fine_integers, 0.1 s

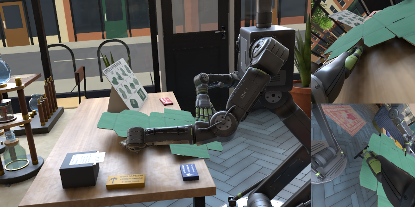R 260 -159 757, 3 1 -100, -9 100 0, 30, tips 56 104 74, 27 144 96, 4 153 103, -18 144 98, -40 123 85. L 551 246 750, 9 -24 -97, -32 91 -25, 30, tips 55 -104 74, 27 -144 96, 4 -153 102, -17 -145 97, -40 -123 85. Base. Camera 302 1349 1329, 14 -95 -29, -99 -12 -7
26033,-15884,75700,-1338,31073,82,2965,5568,10360,7438,2676,14390,9647,359,15259,10286,-1759,14449,9755,-3959,12341,8495,55096,24568,74962,-5233,30270,-3904,2967,5500,-10381,7445,2701,-14395,9649,450,-15302,10169,-1744,-14484,9728,-4000,-12293,8477,0,0,0

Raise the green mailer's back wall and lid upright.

25929,-15861,77704,-1365,31281,28,2961,5525,10371,7442,2679,14391,9644,405,15307,10240,-1767,14453,9752,-3977,12431,8368,55092,24645,75045,-5235,30257,-3942,2933,5504,-10377,7448,2698,-14340,9732,446,-15305,10164,-1727,-14516,9705,-3949,-12234,8472,-11,2,0
